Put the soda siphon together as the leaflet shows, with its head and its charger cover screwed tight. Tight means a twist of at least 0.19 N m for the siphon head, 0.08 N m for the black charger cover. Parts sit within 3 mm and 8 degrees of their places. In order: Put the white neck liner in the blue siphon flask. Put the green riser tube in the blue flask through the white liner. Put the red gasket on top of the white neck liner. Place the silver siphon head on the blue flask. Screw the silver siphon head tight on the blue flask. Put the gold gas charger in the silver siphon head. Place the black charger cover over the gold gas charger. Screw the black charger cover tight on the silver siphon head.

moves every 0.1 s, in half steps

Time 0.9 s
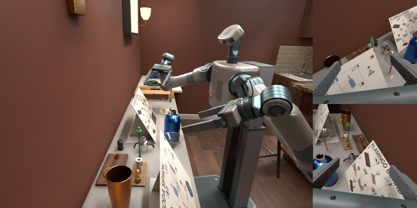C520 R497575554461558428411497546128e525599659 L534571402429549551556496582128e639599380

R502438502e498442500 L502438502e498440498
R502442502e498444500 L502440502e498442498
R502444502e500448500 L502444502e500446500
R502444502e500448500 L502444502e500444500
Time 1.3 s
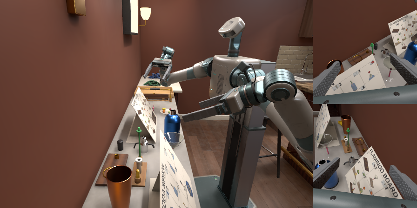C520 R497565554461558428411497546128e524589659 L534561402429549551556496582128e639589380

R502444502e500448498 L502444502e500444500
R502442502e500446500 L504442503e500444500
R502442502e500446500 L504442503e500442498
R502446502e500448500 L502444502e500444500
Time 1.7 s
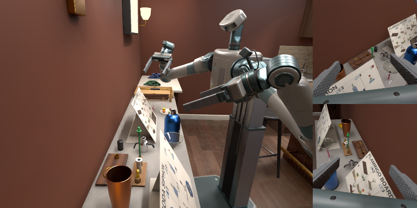C520 R497556554461558428411497546128e524580659 L534552402429549551556496582128e639580380

R502446502e500448500 L501444504e498444500
R504444503e500448500 L501444504e498444500
R504444503e500448500 L504444503e500444500
R504446503e500450500 L504444503e500446500
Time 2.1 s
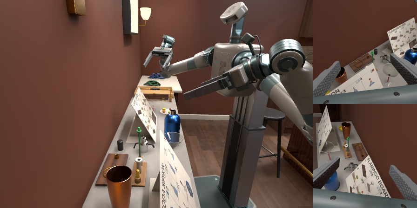C520 R497546554461558428411497546128e524570659 L534543402429549551556496582128e639571380

R502448502e502452500 L504446503e500448500
R502444502e500448500 L502442502e498444500
R501442504e500446500 L502442502e498442500
R501442504e500446500 L502442502e498442498
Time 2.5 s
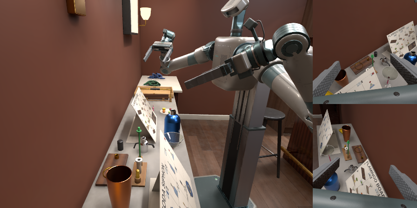C520 R497538554461558428411497546128e524561659 L534535402429549551556496582128e639562380

R502446502e500448500 L502446502e500446500
R502450502e502452500 L502450502e500448500
R504458503e508460501 L504458503e502454502
R504470503e508472501 L503468505e502466502
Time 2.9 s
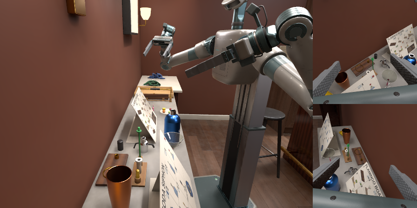C520 R497529554461558428411497546128e525553659 L534525402429549551556495582128e639553380

R504482503 L503480505
hold
hold
hold
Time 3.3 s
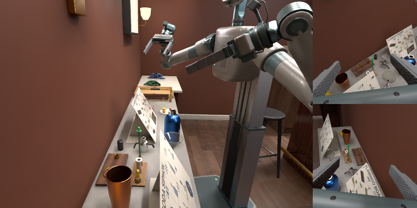C520 R497527554461558428411497546128e525551659 L534523402429549551556496582128e639551381

hold
hold
B500502498
B500510489
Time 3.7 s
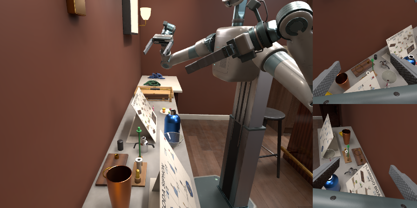C520 R497527555461558428411497546128e526550659 L533523402429549551557496582128e639551380

B499523475
B499537461
B499547451
B500553445
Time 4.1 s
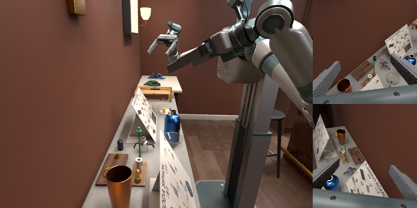C520 R503527554452558434418497557128e541550655 L519523399436549560567496574128e624551366

B500556442
B500555442
B500550446
B500541455
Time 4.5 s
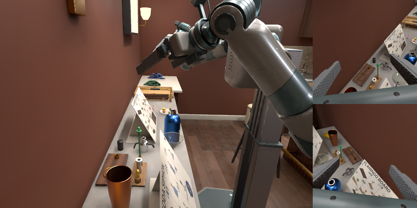C520 R509527551442558443429497570128e566551645 L499523395448548570578495562128e596551345

B500530467
B500517482
hold
hold
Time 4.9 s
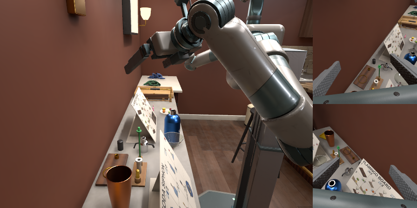C520 R511527551439558446432497574128e575551641 L493523395451549572581495558128e585550339

hold
hold
R501498494
hold
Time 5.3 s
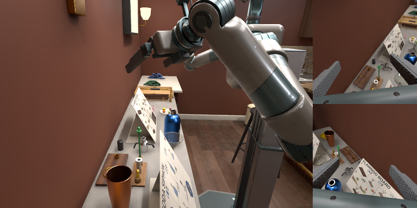C520 R511527552439558446432497574128e574550641 L494523396451549572581496558128e586551340

hold
hold
hold
L501524514495502495460
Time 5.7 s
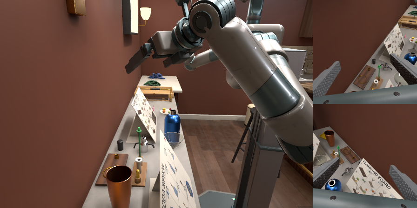C520 R511527551439558446432497574128e574551641 L494523396451549572581495558128e586551339

L499554525492502489460
L495590538486502482460
L493612546484504479475
L492624552479504477500
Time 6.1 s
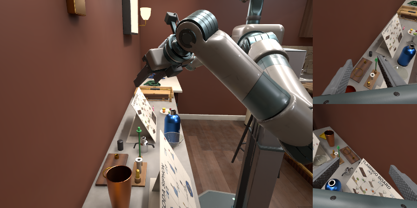C520 R511527551439558446432497574128e574551641 L492539402458559569582491557064e586550339

L492628554477504478500
L494630554477502478500
L494630552478502480500e479450486
L494626552478500482500
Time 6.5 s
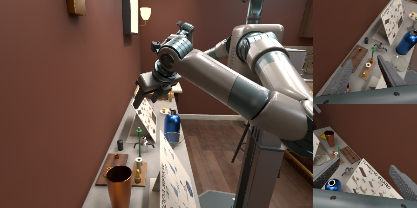C520 R511527551439558446432497574128e574550641 L490561411468572561581488557064e584545338

L493622550476500482500
L494606544479500486500
L496590533481500487500e445438498
L497578527484500491500e450498514
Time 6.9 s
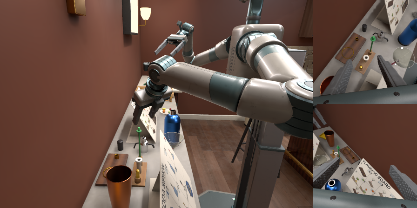C520 R511527552439558446432497574128e574550641 L488580418475582552581487558064e576532335

L495580527484498491500e451560530
L493598536482498489500e442604550
L490614545477498488500e433620566
L487622551473500489500
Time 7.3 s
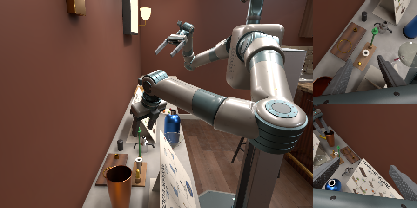C520 R511527551439558446432497574128e574550641 L487597424481589542579488560064e568545342

L488624553471500489500
L488624553472498491500
L489624551472498491500
L489624551470498493500
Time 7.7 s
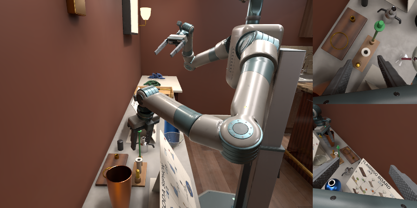C520 R511527552439558446432497574128e574550641 L484619433487595527578493562064e557563355

L489616547473498495500
L491598538477498496500
L493572528482498499500
L499540516
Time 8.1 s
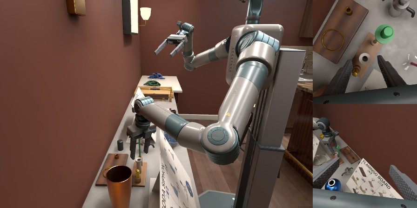C520 R511527552439558446432497574128e574550641 L482635439489598514578499563064e550574368

hold
hold
hold
hold
hold
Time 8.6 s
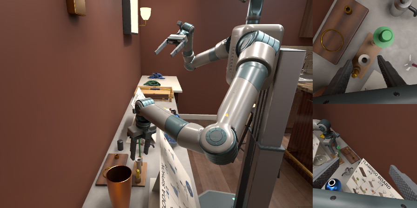C520 R511527552439558446432497574128e574550641 L482636440489598513578501563064e549575370

hold
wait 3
L501510496
L501522496
L501530496
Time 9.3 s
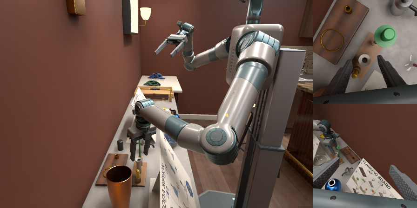C520 R511527552439558446432497574128e574550641 L482637440489598513578501563064e550576370

L502528498
L502520500
hold
hold
